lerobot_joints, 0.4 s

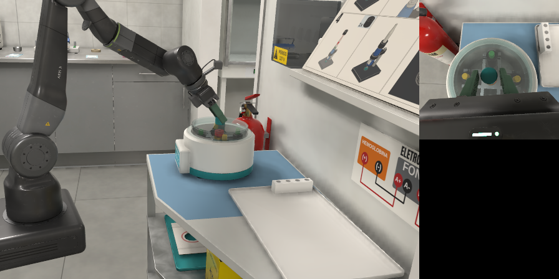R joints -8 22 96 -22 28 -147, 622 -22 175, 60 -10 -80, -15 -99 0, 40. Torso joints 407. Base. Camera -16 -1128 532, 45 83 -32, 88 -46 5
{"j1.pos": -8.0, "j2.pos": 22.3, "j3.pos": 95.5, "j4.pos": -22.2, "j5.pos": 28.0, "j6.pos": -146.8, "grip.pos": 36, "t1.pos": 406.8, "forward.pos": 0.0, "left.pos": 0.0, "turn_left.pos": 0.0}

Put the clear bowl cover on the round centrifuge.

{"j1.pos": -8.7, "j2.pos": 16.1, "j3.pos": 93.1, "j4.pos": -18.1, "j5.pos": 36.4, "j6.pos": -151.2, "grip.pos": 55, "t1.pos": 406.8, "forward.pos": 0.0, "left.pos": 0.0, "turn_left.pos": 0.0}
